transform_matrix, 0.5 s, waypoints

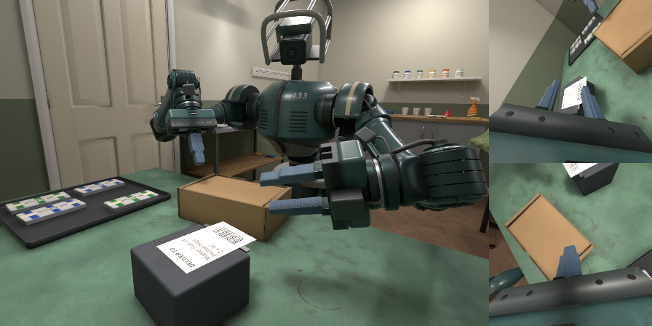R 496 -7 932, 24 50 -84, 91 -42 1, 0. L 602 252 939, 32 -92 -22, -41 8 -91, 42. Base. Camera 913 427 1070, -78 -57 -24, -59 81 2
right matrix: 0.344 0.909 0.236 0.496 0.762 -0.417 0.495 -0.007 0.549 0.010 -0.836 0.932; gripper: 0.000
left matrix: -0.854 -0.413 0.317 0.602 -0.380 0.079 -0.921 0.252 0.355 -0.907 -0.225 0.939; gripper: 0.042
base: 0.000 0.000 0.000

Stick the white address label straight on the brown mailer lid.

right matrix: 0.344 0.909 0.237 0.496 0.762 -0.417 0.495 -0.007 0.549 0.010 -0.836 0.932
left matrix: -0.854 -0.413 0.317 0.608 -0.380 0.079 -0.922 0.239 0.356 -0.907 -0.225 0.892
